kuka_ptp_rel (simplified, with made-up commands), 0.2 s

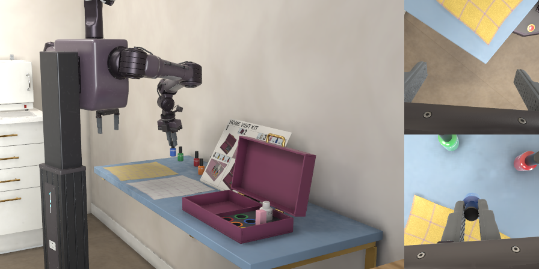R joints 80 3 -101 73 -68 -19 147, 521 64 111, 26 5 -97, 21 -98 0, 16. L joints 114 75 -129 140 -75 -8 76, 296 271 181, 0 -1 -100, -96 -27 0, 110. Torso joints 814. Base. Camera -1158 -1817 607, 70 70 -18, 71 -71 0

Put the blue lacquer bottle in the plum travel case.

R: PTP_REL {A1 0.97, A2 8.14, A3 0.87, A4 11.68, A5 -2.82, A6 -2.41, A7 7.10}
R: GRIP(0.0)
L: PTP_REL {A1 0.17, A2 0.09, A3 0.09, A4 0.03, A5 -0.18, A6 0.21, A7 -0.01}
SET_torso({t1 -1.1})
